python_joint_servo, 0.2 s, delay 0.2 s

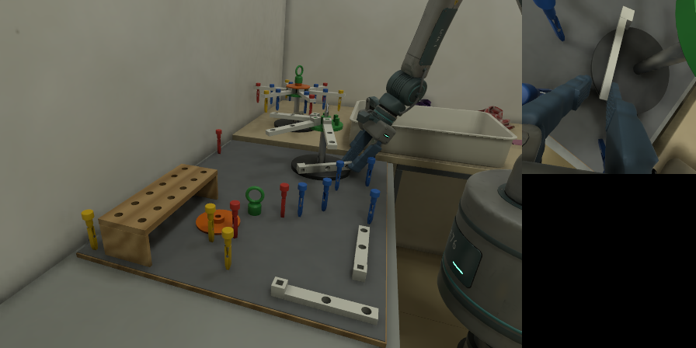R joints 52 30 134 91 25 17, 387 -283 51, 49 7 -87, 37 -92 14, 29. Torso joints 142. Base. Camera 485 648 409, 15 -90 -41, -98 -18 3
arm.servo_j([0.905, 0.532, 2.338, 1.595, 0.441, 0.289])
arm.gripper.move(0.029)
torso.move(0.142)
base.move(0.000, 0.000, 0.000)

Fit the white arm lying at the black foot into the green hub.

arm.servo_j([0.906, 0.533, 2.336, 1.591, 0.441, 0.294])
arm.gripper.move(0.000)
